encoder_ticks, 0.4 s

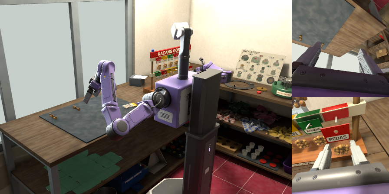R joints 111 105 68 66 126 46 -73, 458 -776 887, 90 -7 -43, -8 -100 -1, 49. L joints 154 106 73 132 -34 -149 104, 356 444 1032, 47 17 -87, -34 94 0, 94. Torso joints 613. Base. Camera -814 1353 1621, 60 -71 -37, -76 -65 1
3309,3248,2827,2801,3483,2566,1221,49,3797,3259,2878,3554,1665,349,3227,94,613,0,0,2048

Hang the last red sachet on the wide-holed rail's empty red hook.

3332,3202,2779,2755,3528,2550,1201,46,3796,3258,2877,3554,1665,349,3227,94,613,0,0,2048
